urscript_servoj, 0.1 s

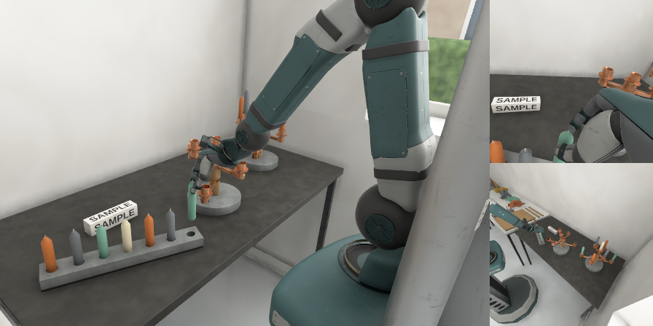R joints -10 7 138 -11 41, 513 111 936, 18 43 -88, 92 -38 0, 7, tips 15 31 124, 15 62 125, 7 44 64. Torso joints 570. Base. Camera -144 509 1342, 69 -60 -40, -63 -77 7
servoj([-0.1669, 0.1287, 2.4163, -0.1896, 0.7241])
rq_move(236)
set_thumb([0.015, 0.031, 0.124])
set_index([0.015, 0.062, 0.125])
set_middle([0.007, 0.044, 0.064])
set_torso([0.570])
set_base([0.000, 0.000, 0.0000])

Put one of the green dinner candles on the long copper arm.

servoj([-0.1363, 0.0156, 2.3519, -0.0120, 0.7209])
rq_move(255)
set_thumb([0.016, 0.042, 0.121])
set_index([0.017, 0.052, 0.122])
set_middle([0.007, 0.044, 0.063])
set_base([0.000, 0.000, -0.0006])
